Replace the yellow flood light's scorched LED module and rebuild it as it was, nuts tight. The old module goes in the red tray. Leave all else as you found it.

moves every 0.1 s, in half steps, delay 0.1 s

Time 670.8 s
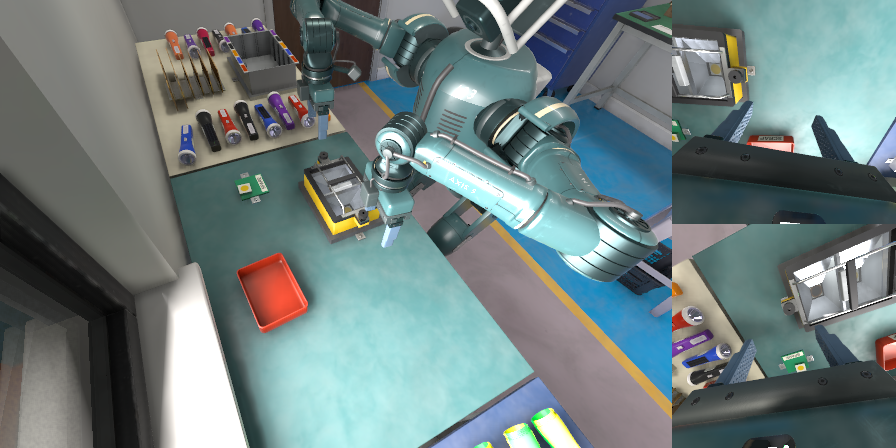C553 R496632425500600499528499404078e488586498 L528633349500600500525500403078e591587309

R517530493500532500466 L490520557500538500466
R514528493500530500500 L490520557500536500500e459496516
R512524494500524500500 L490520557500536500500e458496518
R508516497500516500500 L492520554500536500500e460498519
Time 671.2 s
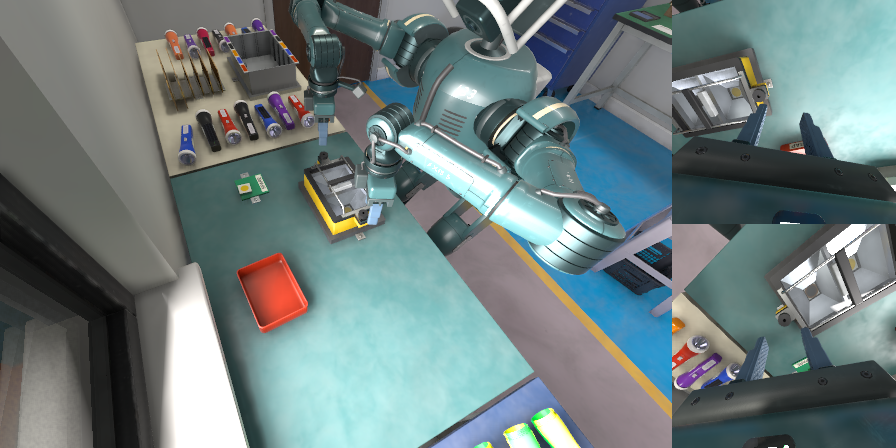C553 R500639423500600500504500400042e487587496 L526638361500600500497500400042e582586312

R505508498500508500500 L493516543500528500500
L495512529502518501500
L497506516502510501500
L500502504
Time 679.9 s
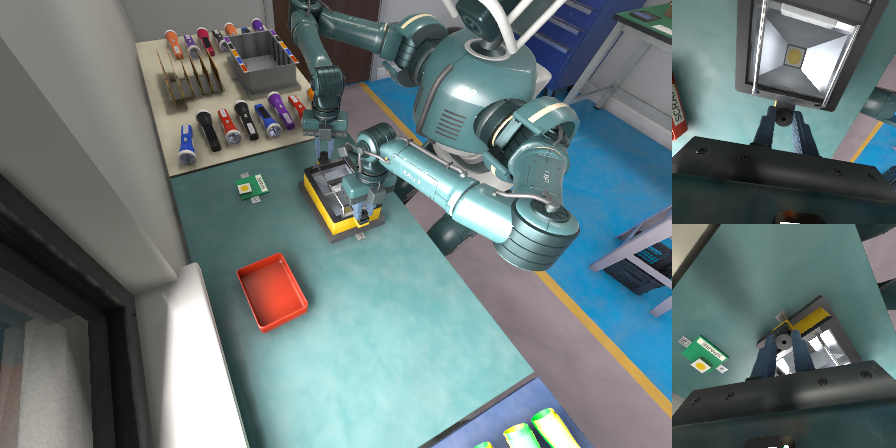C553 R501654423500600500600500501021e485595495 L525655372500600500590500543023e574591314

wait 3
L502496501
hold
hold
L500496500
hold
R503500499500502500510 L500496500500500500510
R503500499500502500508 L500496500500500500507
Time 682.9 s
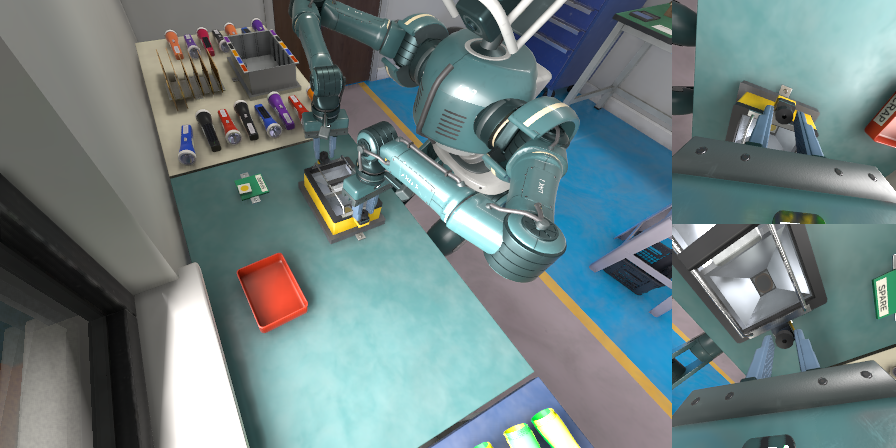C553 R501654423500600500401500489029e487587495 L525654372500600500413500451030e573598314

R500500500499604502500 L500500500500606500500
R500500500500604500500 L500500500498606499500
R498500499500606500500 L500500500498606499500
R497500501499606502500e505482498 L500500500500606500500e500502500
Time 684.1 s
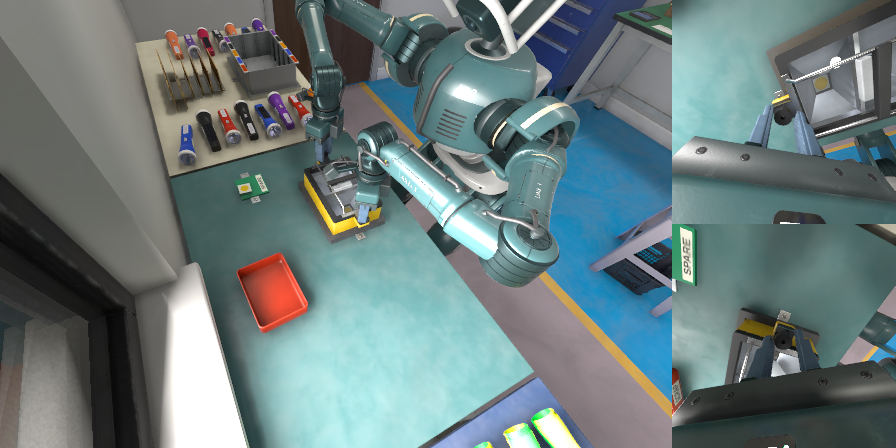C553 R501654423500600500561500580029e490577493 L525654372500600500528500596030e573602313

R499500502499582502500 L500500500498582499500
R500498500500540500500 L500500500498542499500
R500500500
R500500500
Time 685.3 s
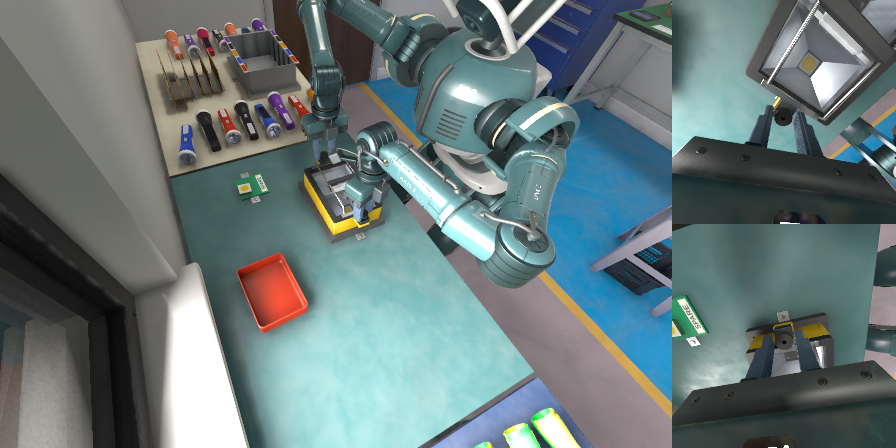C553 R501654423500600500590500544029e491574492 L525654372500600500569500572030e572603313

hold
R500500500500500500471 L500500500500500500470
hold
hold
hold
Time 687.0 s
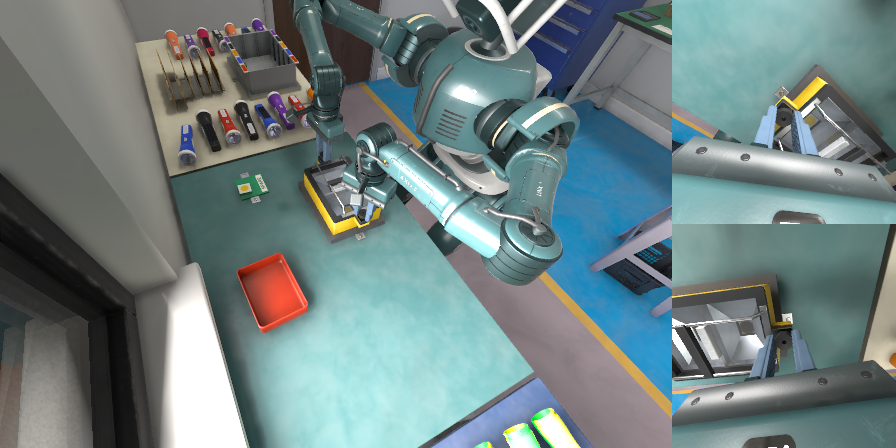C553 R501654422500600499439501579022e488583495 L525654371501600500414501551021e573600313

R503500504504394500500 L498498504499394502500
R503500504504394500500 L498498504499394502500e499490502
R503500504504396500500e498506495 L498498504499394502500
R501500503504396500500 L498498504499394502500
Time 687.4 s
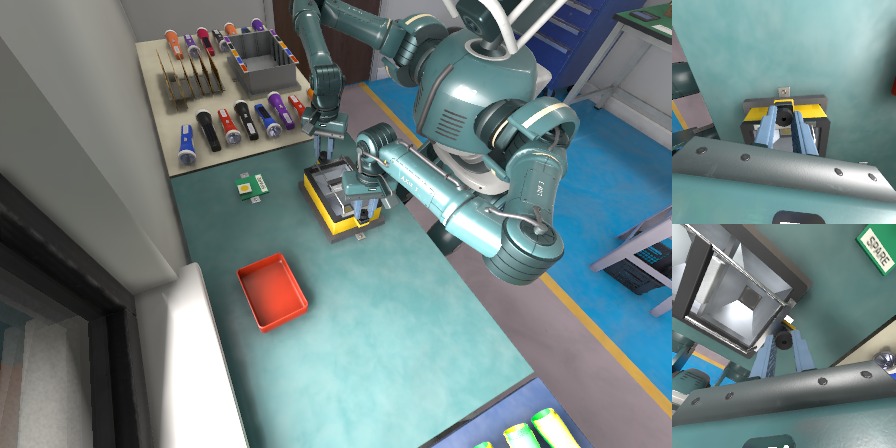C553 R501654423500600498401501513022e487586496 L525654371501600500403501475021e573599313

R501500503504394502500 L496498503499394502500
R501500503504394502500 L496498503499394502500e499488502
R501500503502394501500 L496498503497394501500
R501500503502394501500 L497498501497394501500
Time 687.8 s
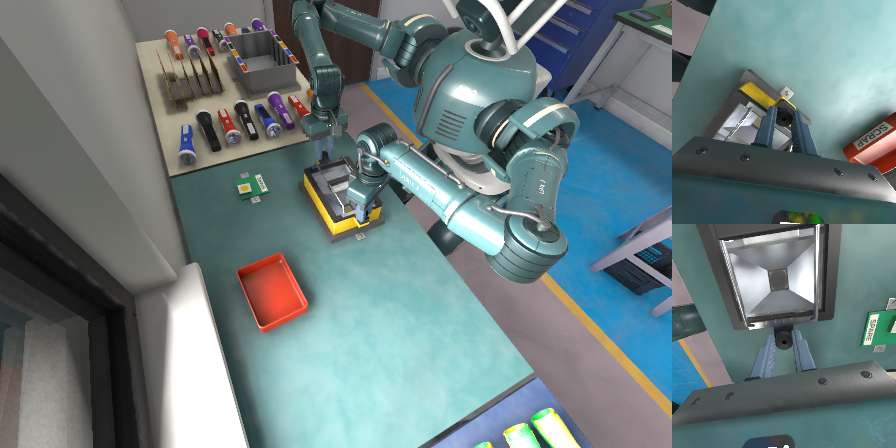C553 R501654423501600499420500440023e486589495 L525654371501600501449501414021e573597313

R501500503502396501500e499504497 L496498500497394501500
R499500502502396501500 L496498500497394501500
R499500502502394501500 L496498500497394501500e498484504
R499500502502394501500 L497498501497394501500
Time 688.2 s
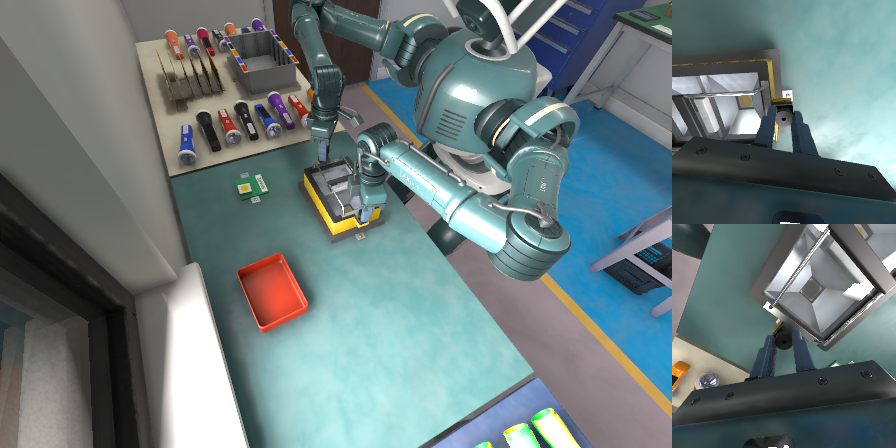C553 R501654423501600499486500401022e486591495 L525654372501600501525501403021e573596313

R500500500502396501500 L497498501497394501500
R500500500500396500500e499504497 L498498499497394501500
R500500500500394500500 L498498499497394501500
R500500500500394500500 L498498499497394501500e497484505
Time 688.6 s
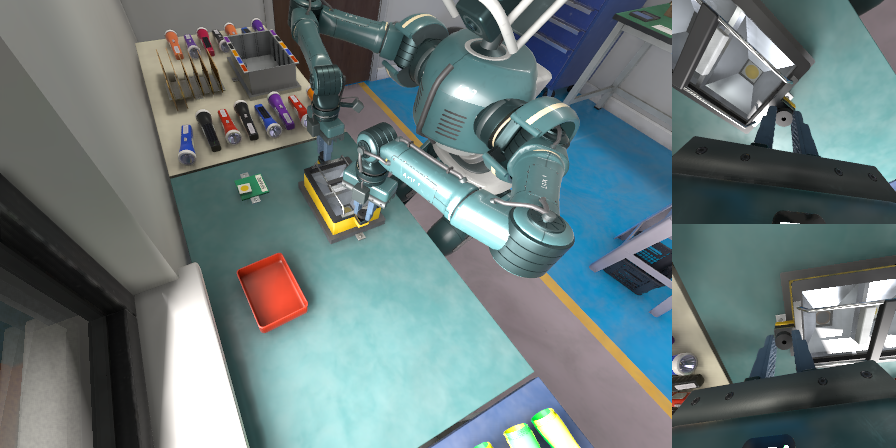C553 R501654423500600500560499420022e485593496 L525654372500600501586500449021e574594314

R501500498500396500500 L498498499498394499500
R501500498500396500500 L501498498498394499500
R501500498501418498500e499502497 L501498498498418499500
R503500499500458500500 L501498498498460499500
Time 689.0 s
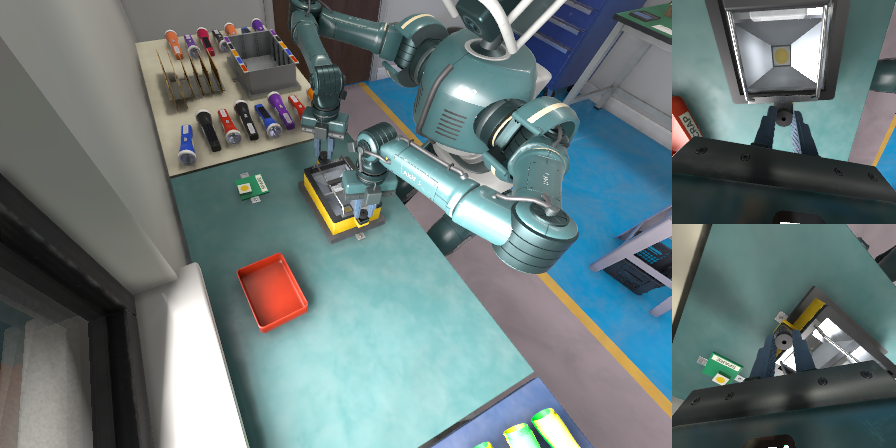C553 R501654423500600500599500485022e485595496 L525654372500600501597500525021e574592314

hold
hold
R503500499500500500510 L500498500498500499510
R503500499500502500507 L500498500499500497508
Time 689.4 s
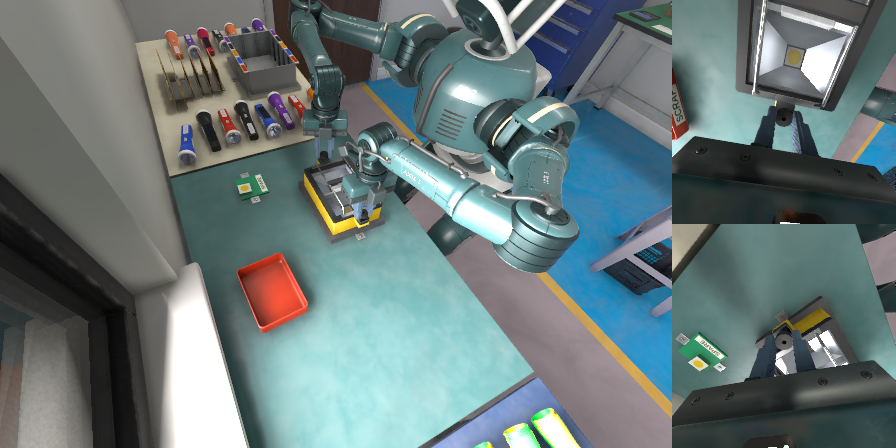C553 R501653423500600499600500503022e485595496 L525654372499600500591500542021e574592314

hold
hold
R498500499502506501500 L500500500500508500500
R500500500502542501500 L500500500500544500500
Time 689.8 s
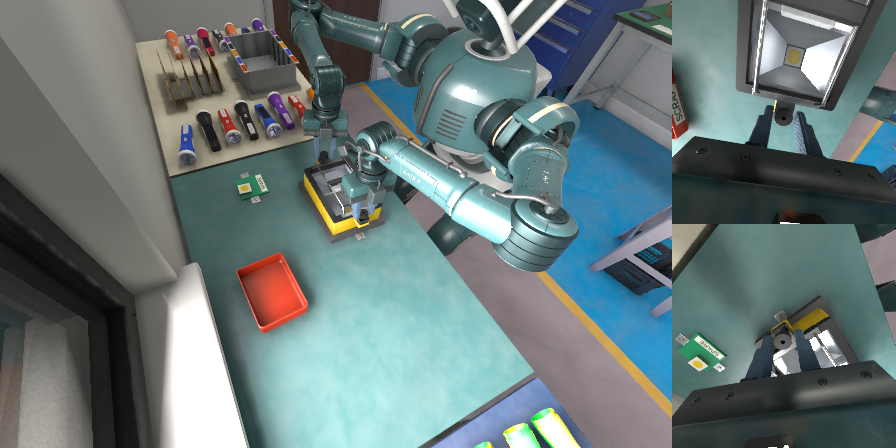C553 R501654423500600499600500503029e485595496 L525654372500600500591500542029e573592314

R500500500500582500500 L501500498500582500500e500504500
R500500500498602499500 L500502500500602500500
R500498500500606500500 L500500500500606500500
R499498502500606500500e504486497 L500500500500606500500
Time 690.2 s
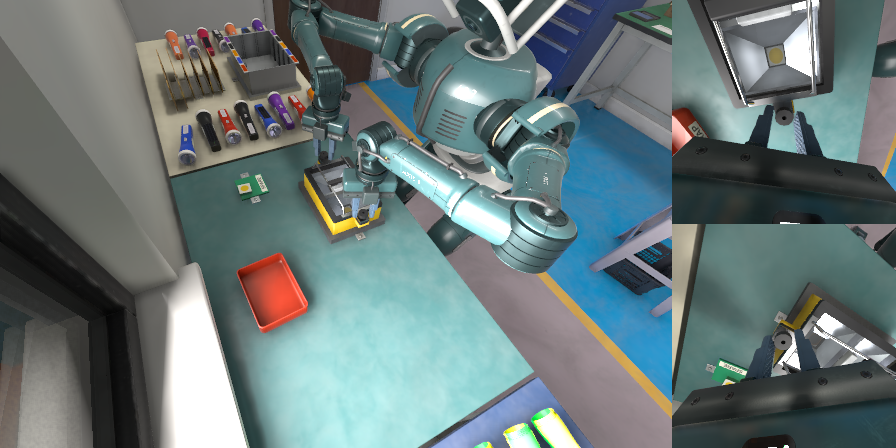C553 R501654423500600500589500455029e485594495 L525654372500600500600500493029e573593314

R500500500499606502500 L500500500500606500500
R500500500499606502500 L502500501498606499500e497504501
R498500499500604500500 L500500500498606499500
R499500502500604500500 L500500500500606500500
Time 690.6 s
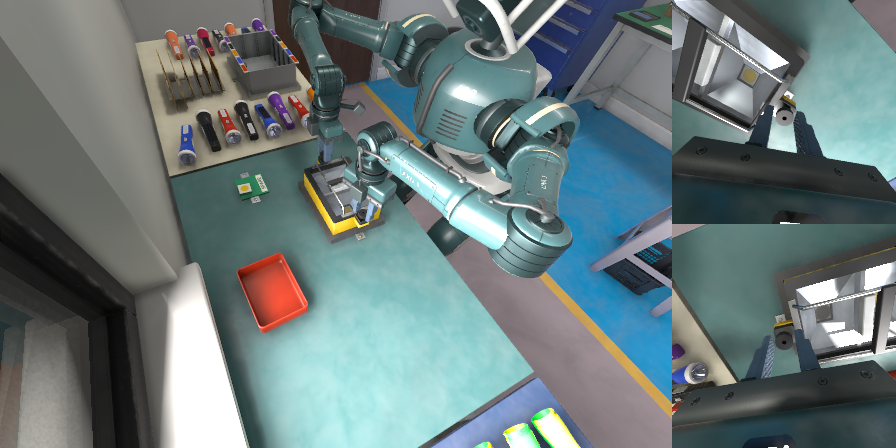C553 R501653423500600500531500405029e486592495 L525654372500600500565500424029e573595314

R500500500500606500500e503486499 L500500500500606500500e501506498
R500500500499606502500 L500500500500606500500
R500500500499604502500 L500500500498606499500
R500500500500604500500 L501502498499606497500
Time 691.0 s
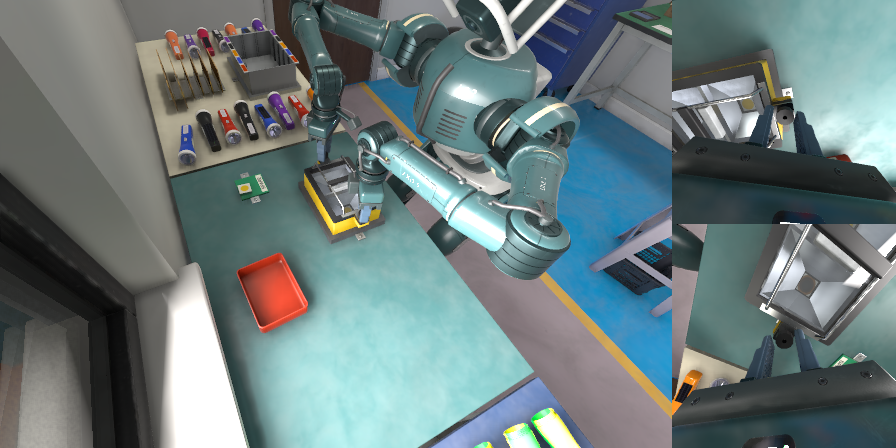C553 R501653423500600500455500411029e486589495 L525654372500600500492500400029e573596314

R500500500500606500500e504484497 L500500500501606498500e500502500
R500500500499606502500 L500500500500606500500
R500500500499604502500 L500500500500606500500
R500500500500604500500 L500500500500606500500
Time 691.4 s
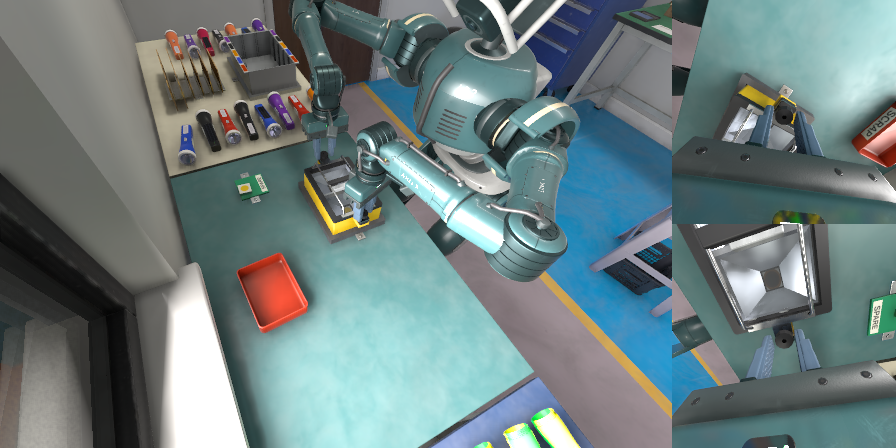C553 R501653423500600500405500469029e487587495 L525654372500600500424500435029e573598314

R500500500500606500500e505484498 L500500500500606500500
R500500500499606502500 L500500500498606499500e496500503
R500500500499606502500 L500500500500606500500
R500500500500604500500 L500500500500604500500
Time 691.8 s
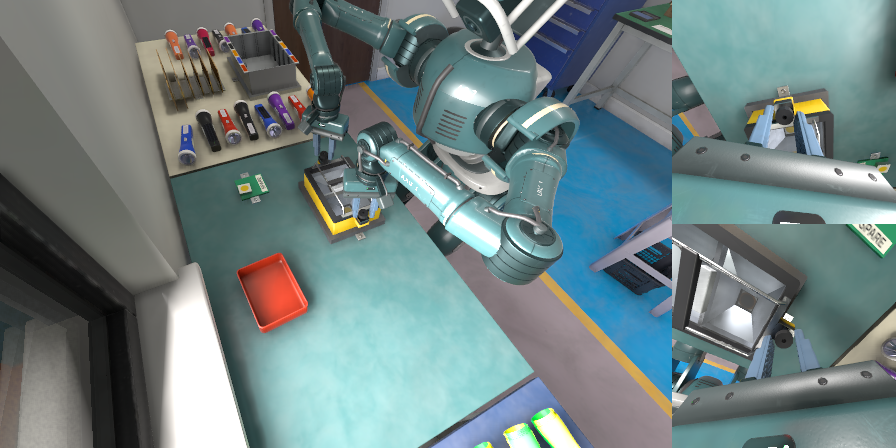C553 R501654423500600500410500544029e488584495 L525654372500600500400500509029e573599313

R500500500500604500500 L500500500500606500500
R498498499499606502500e506480496 L500498500500606500500e497502501
R500498500499606502500 L500500500500606500500
R500500500500604500500 L500502500500606500500
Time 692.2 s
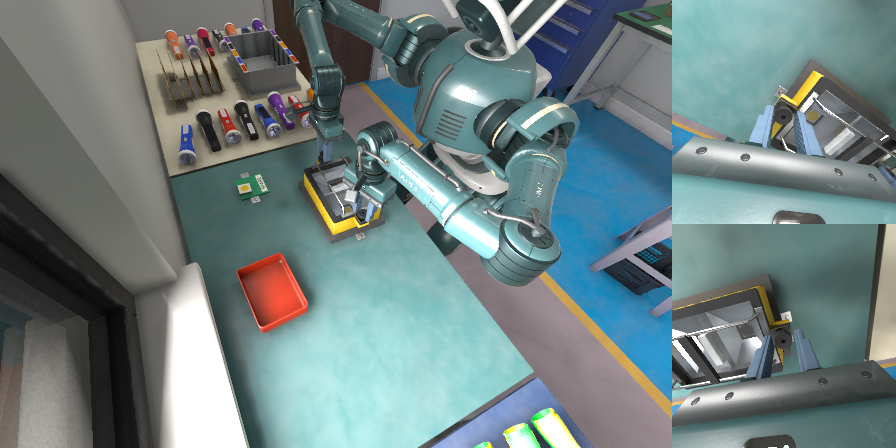C553 R501653423500600500468500595029e488581494 L525654372500600500436500576029e573601313

R499502502500604500500 L500502500498606499500e497504501
R500500500499606502500 L500500500500606500500
R500498500499606502500e510476494 L500498500500606500500
R500500500500606500500 L500500500500606500500
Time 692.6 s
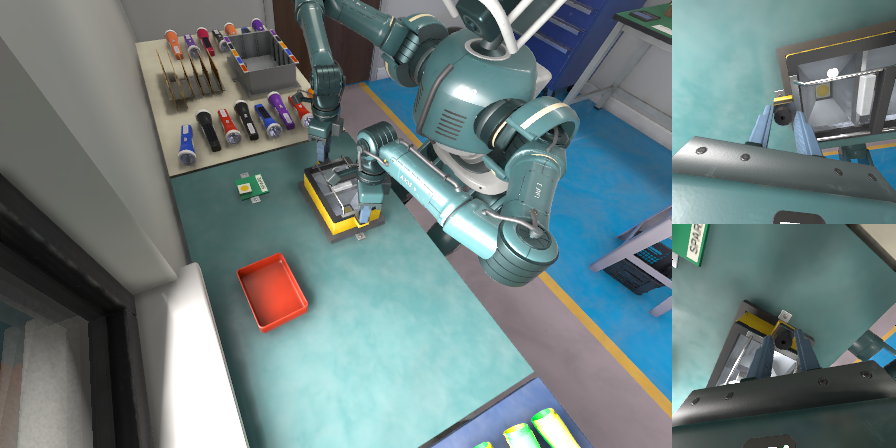C553 R501653423500600500544500590029e490578493 L525654372500600500509500600029e573602313

R498500499500598500500 L500500500500598500500
R500500500500560500500 L500500500500562500500
R500500500500522500500
L500500500500504500500
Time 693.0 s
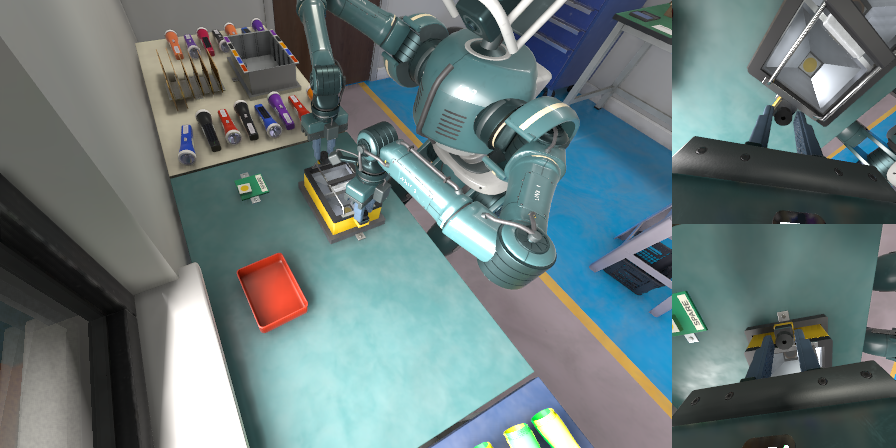C553 R501653423500600500589500545029e491574492 L525654372500600500568500574029e573603313

hold
hold
R500500500500500500470 L500500500500498500471
hold
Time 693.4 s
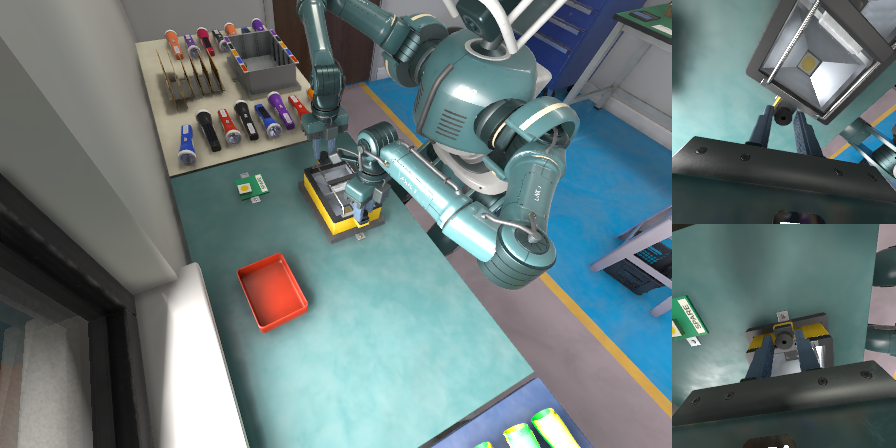C553 R501653423500600500590500544029e491574492 L525654372500600500569500572029e573603313

hold
hold
R500500500500492500500 L500500500500494500500e499492502
R500500500500456500500 L500500500500458500500e499490502
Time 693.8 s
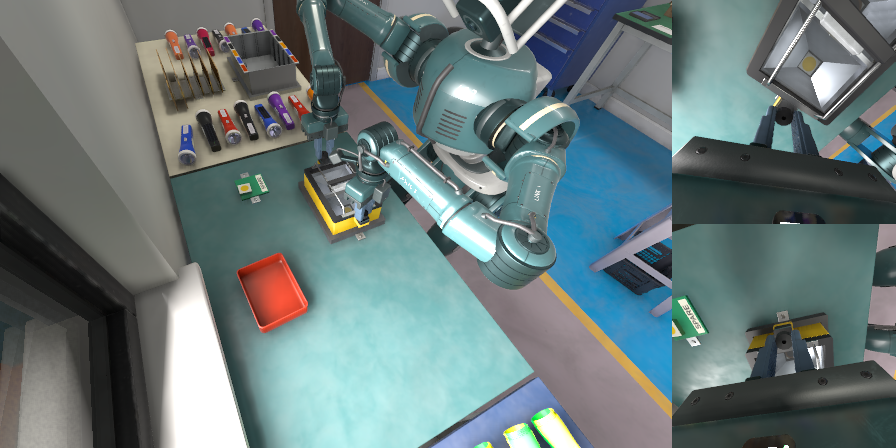C553 R501653423500600500590499543021e491574492 L525654372500600500568500573023e573603313

R500500500500418500500 L500500500500416500500
R500500500500400500500 L500500500500398500500
R502500501501396498500e494514504 L500500500500394500500e499492502
R502500501501394498500 L500500500500394500500
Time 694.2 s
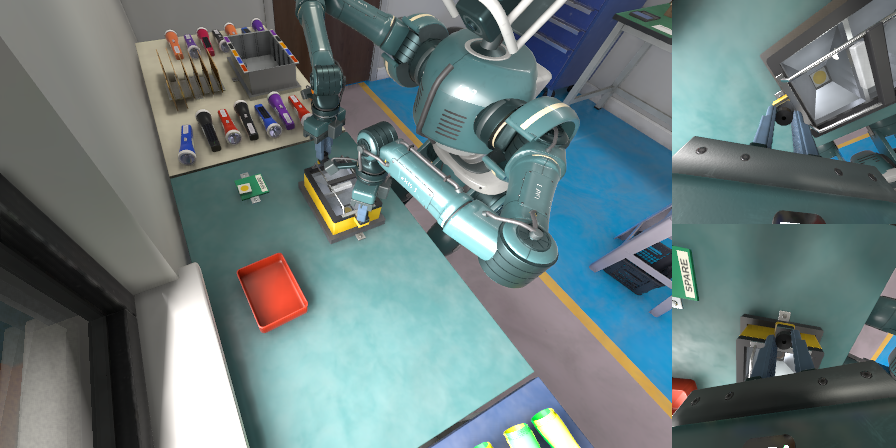C553 R501653423500600500558500582021e490577493 L525654371500600500525500597023e573602313

R502500501501394498500 L499500502500394500500
R502500501501394498500 L501500503500394500500
R502500501503394499500 L501500503500394500500e499492502
R504500502503396499500e496512498 L501500503499394502500
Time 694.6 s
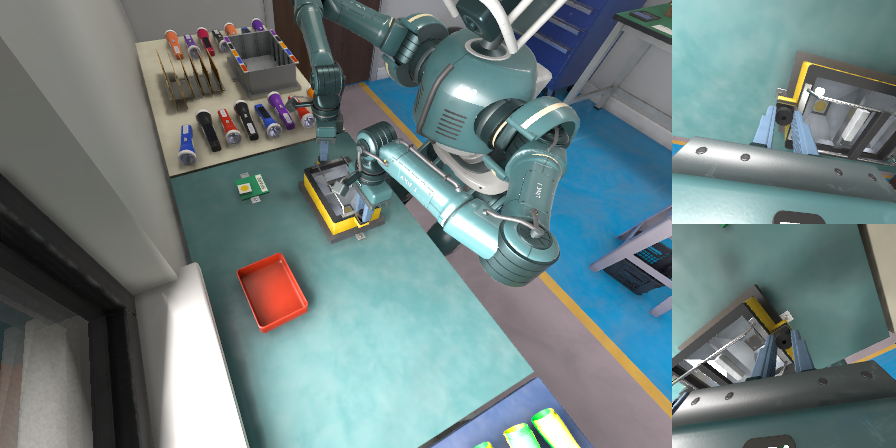C553 R501653423500600499483501599021e489581494 L525654371500600500449500586023e573601313

R504500502504396497500 L499500502499394502500
R503500504504394497500 L499500502499394502500
R503500504503394499500e497510496 L499500502499394502500
R503500504503396499500 L499500502499394502500
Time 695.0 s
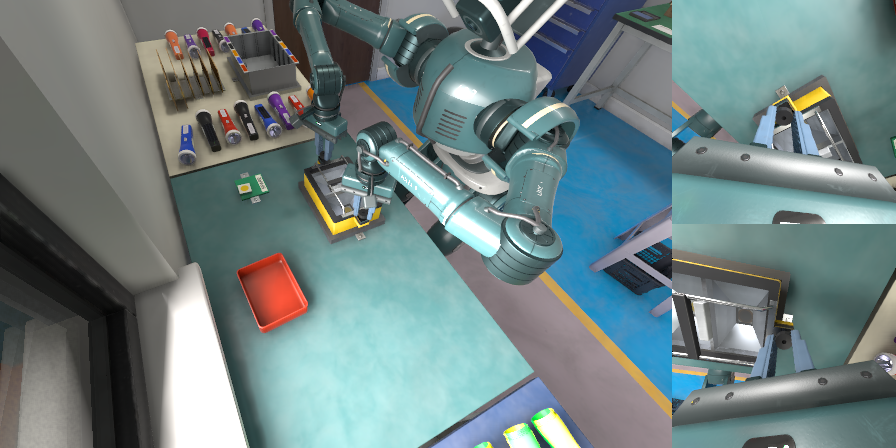C553 R501653422500600499419501558021e488584495 L525654371501600500403501524023e573600313

R503500504504396500500 L499500502499394502500e503488499
R501500503504394500500 L499500502499394502500
R501500503504394500500 L499500502499394502500
R501500503504394500500e497508496 L499498502499394502500
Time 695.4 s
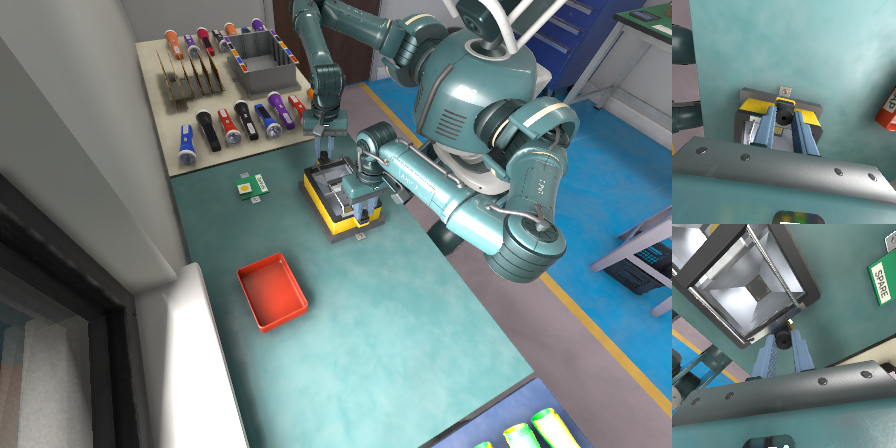C553 R501653423500600498401500484021e487587496 L525654371501600500415501448023e573598313

R501500503504396500500 L499498502499394502500e498490504
R501500503504396500500 L499498502499394502500
R501500503504394502500 L497498501497394501500
R499500502504394502500 L497498501497394501500e499486502
